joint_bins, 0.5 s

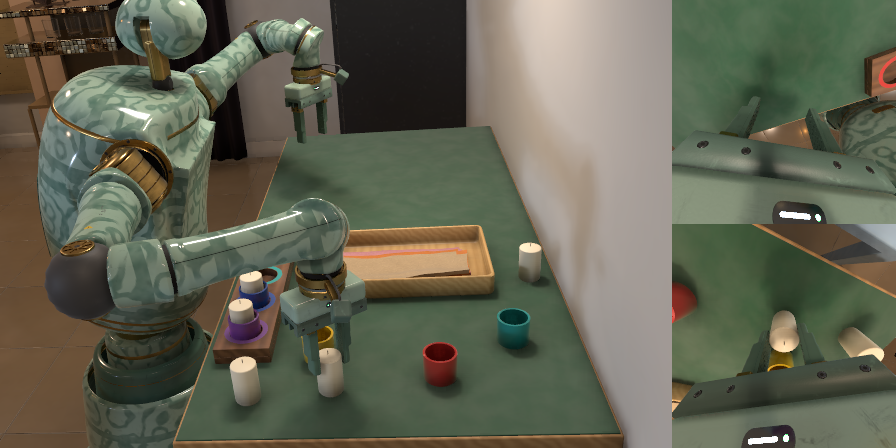R joints 139 87 -122 113 -123 110 -132, 435 -454 857, -1 0 -100, -85 -53 1, 37. L joints 135 66 -97 134 152 -118 71, 388 257 958, -1 -1 -100, -60 -80 1, 64. Torso joints 180. Base. Camera 507 -1266 1467, -5 90 -44, 100 2 -8

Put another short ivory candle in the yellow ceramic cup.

132 127 133 127 126 140 123 72 128 128 128 128 128 128 128 149 128 128 128 128
